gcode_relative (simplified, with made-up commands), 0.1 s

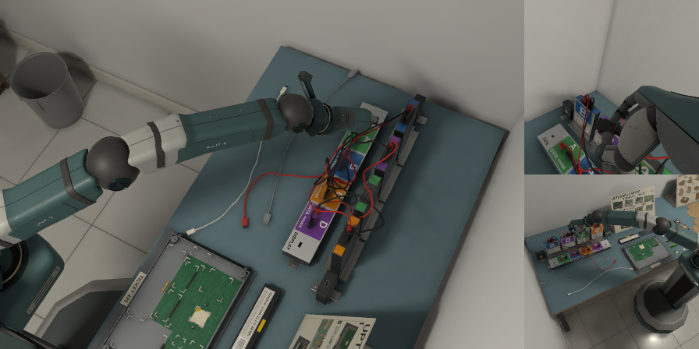R 696 -537 257, 42 11 -90, 32 -95 3, 10, tips 19 29 107, 18 63 108, 6 45 63. Base. Camera 8 -760 1431, 36 26 -89, 46 -88 -7

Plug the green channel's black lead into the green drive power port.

G91 G1 X-15.0 Y-16.6 Z-5.2 A-0.4 B1.5 C-0.2 S0.0
